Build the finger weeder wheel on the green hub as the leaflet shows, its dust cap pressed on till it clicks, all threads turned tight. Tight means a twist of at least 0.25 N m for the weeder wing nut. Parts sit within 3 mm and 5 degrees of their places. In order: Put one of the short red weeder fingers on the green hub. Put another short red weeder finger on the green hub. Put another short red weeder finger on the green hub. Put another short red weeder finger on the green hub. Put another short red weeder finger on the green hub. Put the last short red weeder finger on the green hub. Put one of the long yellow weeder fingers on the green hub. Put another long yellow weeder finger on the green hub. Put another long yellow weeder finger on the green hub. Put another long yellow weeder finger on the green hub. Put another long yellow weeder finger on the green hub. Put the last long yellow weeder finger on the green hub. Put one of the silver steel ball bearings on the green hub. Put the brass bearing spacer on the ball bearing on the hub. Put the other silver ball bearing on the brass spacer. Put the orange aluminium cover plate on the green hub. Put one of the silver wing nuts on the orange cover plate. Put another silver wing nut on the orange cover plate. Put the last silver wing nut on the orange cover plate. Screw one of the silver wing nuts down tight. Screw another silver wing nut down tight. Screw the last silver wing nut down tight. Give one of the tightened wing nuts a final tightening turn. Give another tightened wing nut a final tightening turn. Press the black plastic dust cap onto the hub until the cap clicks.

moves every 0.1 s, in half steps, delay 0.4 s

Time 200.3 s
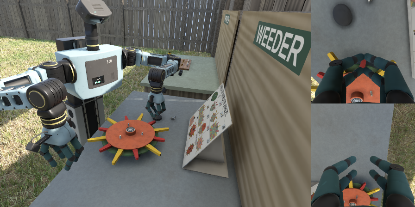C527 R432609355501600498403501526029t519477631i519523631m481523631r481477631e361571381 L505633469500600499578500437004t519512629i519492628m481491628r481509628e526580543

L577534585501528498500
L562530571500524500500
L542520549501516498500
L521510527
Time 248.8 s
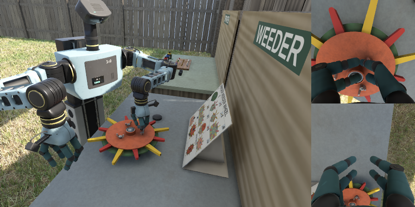C527 R431609355501600498403501526029t519477631i519523631m481523631r481477631e361571381 L486633435500600500549499413000t501498632i519487606m481487606r481513606e517581504

L450500474t499505502
L442500502498496499500
L451500531498496499500t499503501
L469498551500494500500
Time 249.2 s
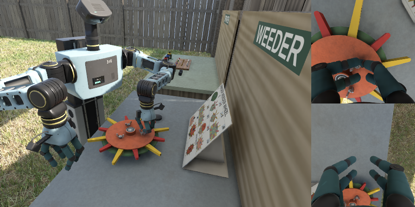C527 R432609355501600498403501526029t519477631i519523631m481523631r481477631e361571381 L490633427500600501551501414000t501496631i519487606m481487606r481513606e515581500

L497500559t500498499
L523500554501496503500
L546500535502496501500t500494497
L558500512500494500500t500494497
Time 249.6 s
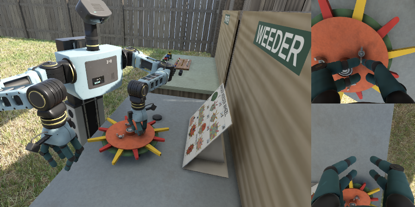C527 R432609355501600498403501526029t519477631i519523631m481523631r481477631e361571381 L481633427501600500554500416001t501504634i519487606m481487606r481513606e512581496

L554502481500494500500t500497498
L536502456
L506500445500496500500t499500500
L478498449t499503502
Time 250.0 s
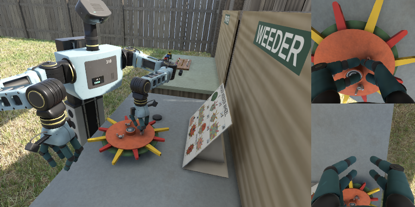C527 R431609355501600498403501526029t519477631i519523631m481523631r481477631e361571381 L485633435500600500556500417000t501500632i519487606m481487606r481513606e517581504

L456498468498496499500t499504502
L443498493498494499500
L448500524t499503501
L461500544500496500500t499501500
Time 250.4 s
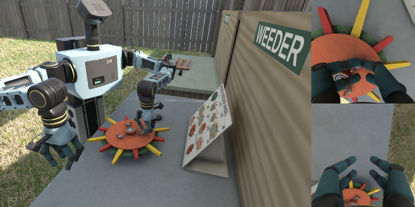C527 R432609355501600498403501526029t519477631i519523631m481523631r481477631e361571381 L490634426499600501559501419000t502495630i519487606m481487606r481513606e514581499

L491500553500496500500
L516500550500494500500
L523500535
L516498519502496501500t500496498
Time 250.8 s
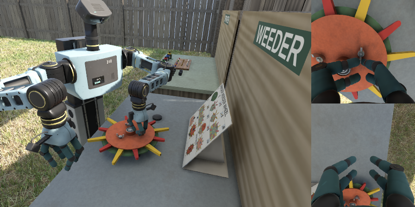C527 R432609355501600498403501526029t519477631i519523631m481523631r481477631e361571381 L482634426500600500561500421000t501502633i519487606m481487606r481513606e512581496

L508490510502496501500t500495498
L506478506502494501500t500497498
L503468502500494500500
L499464502t499500500
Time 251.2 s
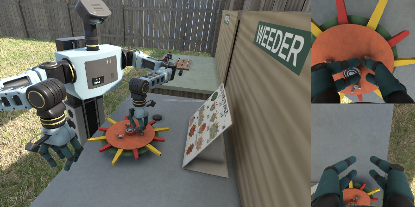C527 R431609355501600498403501526029t519477631i519523631m481523631r481477631e361571381 L483633433500600500563500422000t501501633i519487606m481487606r481513606e517581503

L497474501500498500500t500501501
L499486502500498500500
L501496503t500501500
hold
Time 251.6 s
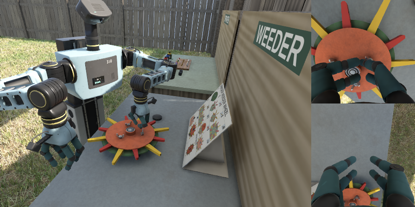C527 R432609355501600498403501526029t519477631i519523631m481523631r481477631e361571381 L484629434500600500565500424000t502498631i519487606m481487606r481513606e517579503

hold
hold
Lt502510504i500495508m500494508r500505508
Lt507530506i500479521m500479521r500521521
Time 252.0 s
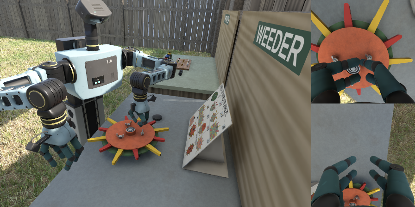C527 R432609355501600498403501526029t519477631i519523631m481523631r481477631e361571381 L483627434500600500566500425000t501499632i519487606m481487606r481513606e517579502

Lt512550504i500459526m500459526r500541526
Lt514550498i500453518m500452518r500547518
Lt509537495m500464508
Lt505523493i500479500m500479500r500521500
Lt503512496
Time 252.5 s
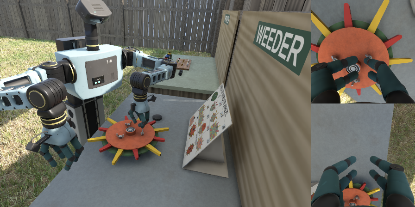C527 R432609355501600498403501526029t519477631i519523631m481523631r481477631e361571381 L483627434500600500566500425023t505516637i519477618m481478618r481522618e517579503

hold
L501498503500498500500t502496499i500506500m500506500r500494500
L502498501500488500500t501488500i500512500m500512500r500488500
L501498498500474500500i500512500m500512500
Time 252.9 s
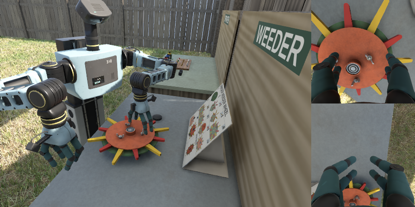C527 R432609355501600498403501526029t519477631i519523631m481523631r481477631e361571381 L483627434500600500566500425111t516563633i519436631m481436631r481564631e517579502

L503500495500456500500t500489499i500511499m500511499r500490499
L504500493500442500500t500490500i500511500m500511500r500490500
L507500493500434500500t500489500i500511500m500512500r500489500
L507498493498432499500t500488500i500512500m500512500r500489500
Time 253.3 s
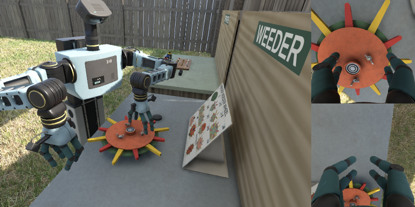C527 R432609355501600498403501526029t519477631i519523631m481523631r481477631e361571381 L484627433500600500571500430096t519556632i519443631m481444631r481557632e517579502

L507498493498432499500t500489500i500511500m500512500r500489500
L505498491500434500500t500489500i500511500m500512500r500489500
L505500491500442500500t500488500i500512500m500512500r500489500
L503500495500456500500t500488500i500512500m500512500r500489500
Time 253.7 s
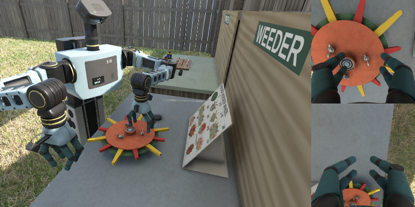C527 R432609355501600498403501526029t519477631i519523631m481523631r481477631e361571381 L485627432500600501590500457076t519545632i519454631m481454631r481547632e516579501

L503498499500474500500t500488500i500512500m500512500r500488500
Lt500487500i500512500m500512500r500488500
L501498503t500494500i500513500m500511500r500487500
Lt500494500i500506500m500506500r500494500
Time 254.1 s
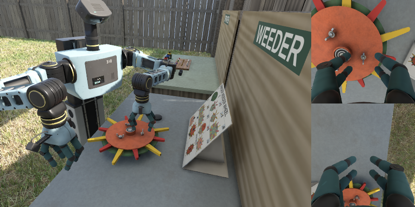C527 R432609355501600498403501526029t519477631i519523631m481523631r481477631e361571381 L486627430500600500600500497045t519529631i519468631m481469631r481534632e515579500

Li500506500m500505500r500494500
L499500502498502499500t500495498i500506498m500506498r500494498
L499502502498506499500t500499500i500503500m500502500r500496500
L500508504500514500500i500501500
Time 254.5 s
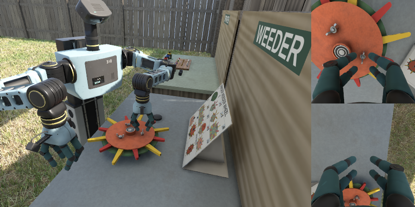C527 R432609355501600498403501526029t519477631i519523631m481523631r481477631e361571381 L486627430500600501600500502023t519519632i519480631m481481631r481522632e515579500

L500516504500522500500
L501524503500528500500t500495500i500505500m500504500r500495500
L499528502m500505500r500494500
L501528503500510500500t500494500m500505500r500494500
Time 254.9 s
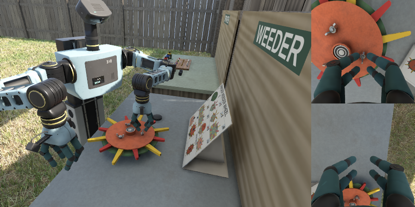C527 R432609355501600498403501526029t519477631i519523631m481523631r481477631e361571381 L486628429500600500600500499015t519516631i519485631m481485631r481516631e515580500

L498518503t500494500i500505500m500505500r500494500
Lt500495500i500505500m500505500r500494500
Lt500494500i500505500m500505500r500494500
L501500503t500499500i500499500m500503500r500499500
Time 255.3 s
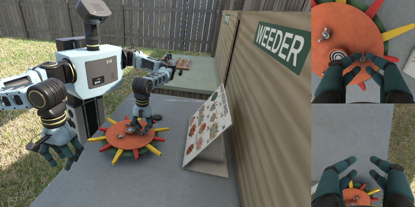C527 R432609355501600498403501526029t519477631i519523631m481523631r481477631e361571381 L486632429500600500599500487008t519512631i519488631m481487631r481512631e515581500

Lt500489494i500516492m500515492r500483491
L501500503500506500500t500479487i500530480m500530480r500469479
L501500503500534500500t500473481i500540469m500539469r500461468
L501498503500564500500
L498498503500588500500t500475483i500539469m500537470
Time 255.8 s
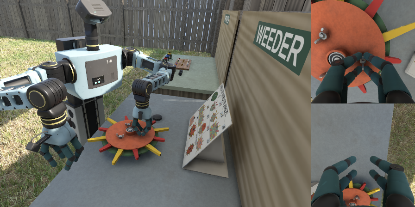C527 R432609355501600498403501526029t519477631i519523631m481523631r481477631e361571381 L486633430500600500599500486001t519508632i519491632m481491632r481508632e515582500

L498498503500594500500t500476484
L500498504500596500500
L500498504497592501500
L500498504497564501500
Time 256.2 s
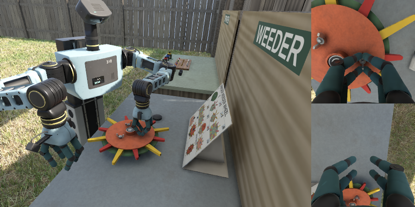C527 R432609355501600498403501526029t519477631i519523631m481523631r481477631e361571381 L486634429500600501593500462000t519505630i519492631m481493631r481506631e515581500

L501498503500534500500m500535472
hold
hold
hold
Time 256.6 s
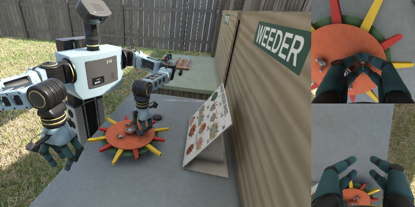C527 R432609355501600498403501526029t519477631i519523631m481523631r481477631e361571381 L486634429500600500558500418000t519504630i519491631m481495630r481508631e515581501

Lt500482490i500532479m500527481r500468478
Lt500494497i500512495m500510495r500488495
Lt500501500i500499500m500499500r500501500
Lt500503500i500497500m500497500r500503500
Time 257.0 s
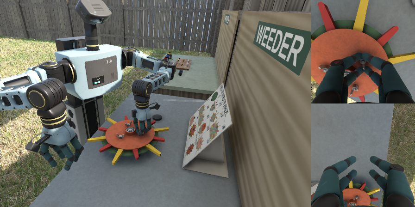C527 R432609355501600498403501526029t519477631i519523631m481523631r481477631e361571381 L486634429500600501551501414000t519504629i519491631m481495630r481508631e515580500

Lt500505500i500495500m500496500r500505500
Lt500509500i500494499m500492499r500506499
Lt500508501m500492500
Li500499500m500494501r500503500
L498496503r500501500
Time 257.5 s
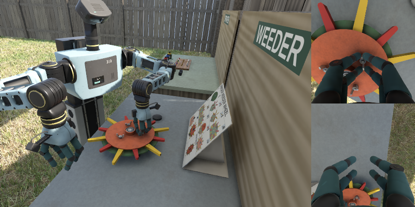C527 R432609355501600498403501526029t519477631i519523631m481523631r481477631e361571381 L486633429500600501550501414003t519507630i519488632m481492631r481511632e515580500

L496482507498498499500
L489466514498496499500t500501500
L466466536500490500500
L444474557500484500500
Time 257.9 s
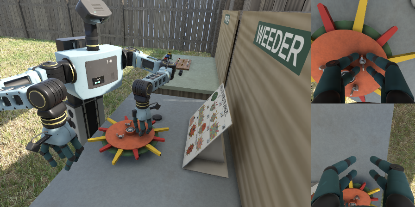C527 R432609355501600498403501526029t519477631i519523631m481523631r481477631e361571381 L486633429500600501550501413015t519515631i519484631m481484631r481516631e515580500

L426486572500478500500e508514517
L422490577500476500500e508516517
L433494567502480501500e504514509
L450496551502486501500e501506503
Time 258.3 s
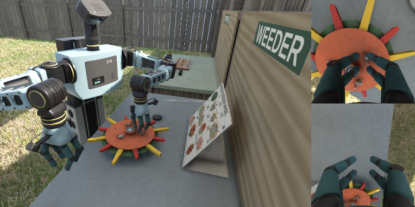C527 R432609355501600498403501526029t519477631i519523631m481523631r481477631e361571381 L481628434500600500555500416015t519516631i519484631m481484631r481516631e517578502

L470498531502492501500e500502500
hold
hold
hold
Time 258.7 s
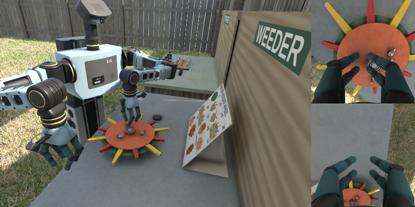C527 R432609355501600498403501526029t519477631i519523631m481523631r481477631e361571381 L470627445501600499564499423015t519516631i519484631m481484631r481516631e518580504

hold
L501512503500498500500
L499524502500496500500t500496500i500506500m500506500r500495500
L499532502
L498532503t500496500r500495500
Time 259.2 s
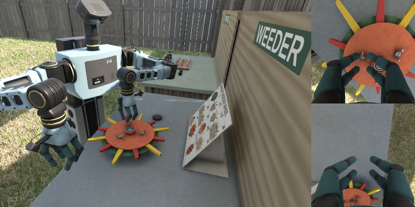C527 R432609355501600498403501526029t519477631i519523631m481523631r481477631e361571381 L467627447500600500566500425015t519516631i519484631m481484631r481516631e518581504

L500522504499498502500t500496501i500506500m500506500r500495500
Lt500496500i500506500m500506500r500495500
Lt500495500i500503500m500506500r500495500
Lt500494500i500500499m500500499r500495500
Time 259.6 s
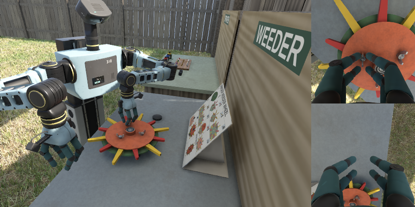C527 R432609355501600498403501526029t519477631i519523631m481523631r481477631e361571381 L467631447500600500567500426008t519513631i519489631m481488631r481513631e517582504

Lt500495497i500510495m500510495r500491496
L499502502500506500500t500485492i500526485m500526485r500476486
L498502503500540500500t500477484i500539471m500539471r500465473
L499500502500578500500t500475483i500541467m500541467r500463469
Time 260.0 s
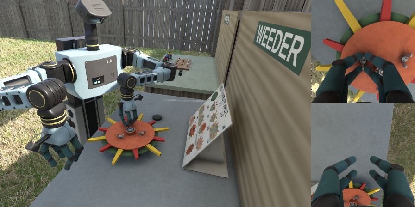C527 R432609355501600498403501526029t519477631i519523631m481523631r481477631e361571381 L467633448500600500568500426001t519509632i519491632m481491632r481509632e518584505

L499500502500606500500i500540468m500539468
L499500502498614499500t499476484
L499500502498616499500i500539469
L499500502500610500500t499477485
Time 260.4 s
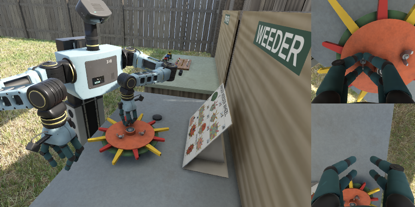C527 R432609355501600498403501526029t519477631i519523631m481523631r481477631e361571381 L467634448500600500551500414000t519506630i519493631m481493631r481507631e518583505

L499500502500578500500
Li500540468m500536470
hold
Lt500478486m500535472r500460468
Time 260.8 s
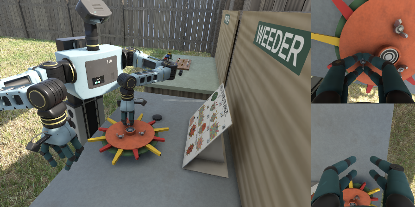C527 R432609355501600498403501526029t519477631i519523631m481523631r481477631e361571381 L467634448500600500483500401000t519506629i519492631m481495630r481508631e518581505

hold
Lt500483490i500533478m500528480r500467478
Lt500494497i500512494m500510494r500488494
Lt500501500i500499500m500499500r500501500
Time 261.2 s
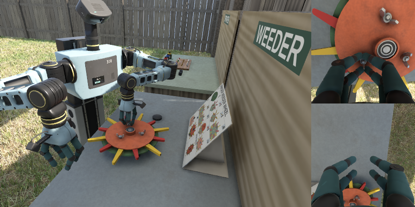C527 R432609355501600498403501526029t519477631i519523631m481523631r481477631e361571381 L467634448500600500468500405000t519505629i519492631m481496630r481509631e518581505

Lt500503500i500497500m500497500r500503500
Lt500505500i500496500m500496500r500505500
Lt500509501i500494499m500491500r500506500
Lt500507502m500490500r500504500
Li500497499m500494500
L501496503
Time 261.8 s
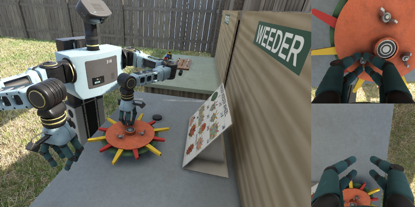C527 R432609355501600498403501526029t519477631i519523631m481523631r481477631e361571381 L467634447500600500467500406003t519507629i519488632m481493631r481512632e518581505

L500480500i500501500
L497466489t500501499i500500501
L488466458t500501499
L479476426t500501500
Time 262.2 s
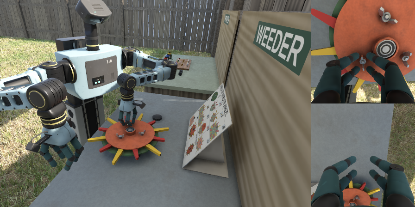C527 R432609355501600498403501526029t519477631i519523631m481523631r481477631e361571381 L467634447500600500467500406015t519515631i519484631m481484631r481516632e518581505

L474486404
L475490400498498499500i500500499
L478494414
L483494436m500499500
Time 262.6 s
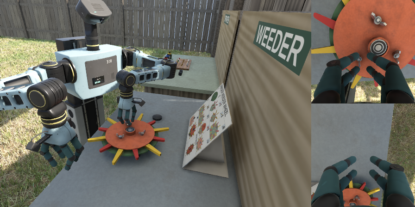C527 R432609355501600498403501526029t519477631i519523631m481523631r481477631e361571381 L466629443500600500467500406016t519516630i519484632m481484631r481516632e517579502

L491496464
L497498486
hold
hold
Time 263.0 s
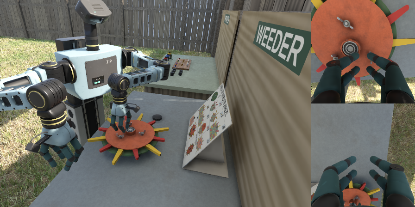C527 R432609355501600498403501526029t519477631i519523631m481523631r481477631e361571381 L462627426500600501467501406016t519516631i519484631m481484631r481516632e507577489

hold
L499506502500488500500
L499516502500478500500t500495500i500504500m500504500r500494499
L498530503500476500500
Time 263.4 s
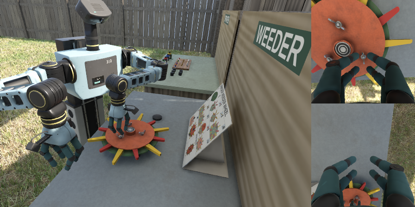C527 R432609355501600498403501526029t519477631i519523631m481523631r481477631e361571381 L461627422500600500467500405016t519516631i519484631m481484631r481516632e503576486

L500538504500484500500t500495500m500504500r500494500
L500528504500492500500t500495500i500504500m500504500r500495500
L501514503t500495500i500504500m500504500r500496500
Lt499495500i500504500m500504500r500495500
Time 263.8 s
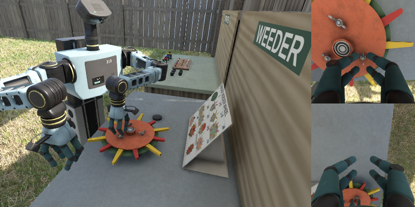C527 R432609355501600498403501526029t519477631i519523631m481523631r481477631e361571381 L461629422500600500475500403013t519514631i519485631m481485631r481514631e503577486

Lt499500500i500504500m500504500r500500499
Li500504500m500504500
L500500504500506500500t500492497i500508497m500509497r500490496
L501500503500544500500t500481490i500522487m500523487r500474486
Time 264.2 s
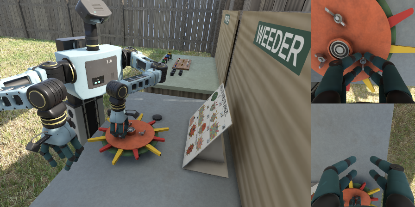C527 R432609355501600498403501526029t519477631i519523631m481523631r481477631e361571381 L461634422500600500480500402002t519508632i519490631m481490631r481509631e503579486

L499500502500586500500t500472483i500534475m500534475r500462473
L501498503499616502500t500472482i500537471m500535472r500460469
L500498504499626502500m500535472
L500498504499628502500t500474483
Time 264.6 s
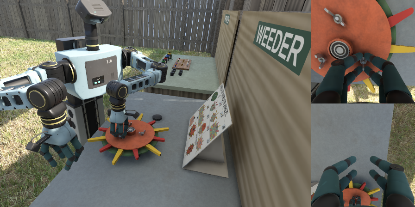C527 R432609355501600498403501526029t519477631i519523631m481523631r481477631e361571381 L461634422500600500478500403000t518508631i519492631m481493631r481509631e503579486

L500498504500622500500i500537471
L500498504500584500500r500462470
L500498504498544499500
hold
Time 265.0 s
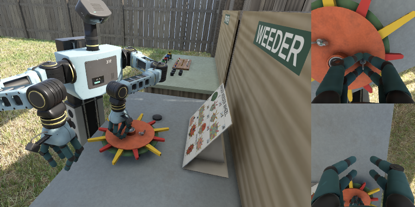C527 R432609355501600498403501526029t519477631i519523631m481523631r481477631e361571381 L461634422500600500415500447000t518505630i519492631m481494630r481507631e503578486

Lt500477485i500539470r500460469
L501498506500502500500
Lt500482489i500531479m500526482r500468478
Lt500494497i500512495m500510495r500488495
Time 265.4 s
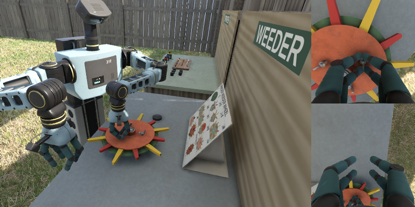C527 R432609355501600498403501526029t519477631i519523631m481523631r481477631e361571381 L461634422500600500402500481000t518504630i519490631m481495630r481508631e503577486

Lt500501500i500499500m500499500r500501500
Lt500503500i500497500m500497500r500503500
Lt500505500i500495500m500495500r500504500
Lt500509500i500493499m500491500r500506499
Lt500509501i500495500
Lt500506501i500499500m500495501r500503499
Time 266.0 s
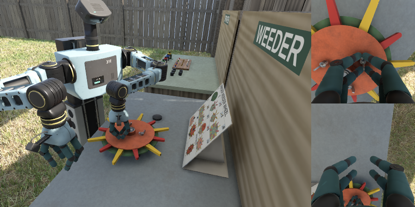C527 R432609355501600498403501526029t519477631i519523631m481523631r481477631e361571381 L461634422500600500402500482002t519506630i519488631m481493630r481512632e503577486

L499494502r500500499
L501476503m500499501r500499500
L505456510t500507500i500494500m500493500r500506500
L521450539500498500500t500518500i500482500m500481500r500518500
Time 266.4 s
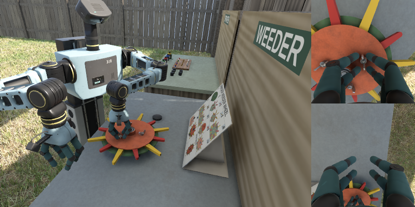C527 R432609355501600498403501526029t519477631i519523631m481523631r481477631e361571381 L461634422500600500402500482016t519515631i519483631m481486630r481517631e503577486

L538458572500496500500t500523500i500477500m500476500r500523500
L555476597500494500500m500481500
L562490609
L562498613502494501500
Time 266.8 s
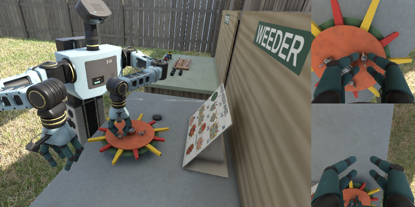C527 R432609355501600498403501526029t519477631i519523631m481523631r481477631e361571381 L462629423500600500402500482021t519519631i519482631m481482631r481518631e504576487

L562500613
L562504613503494499500
L563506611503494499500
L562512613503494499500
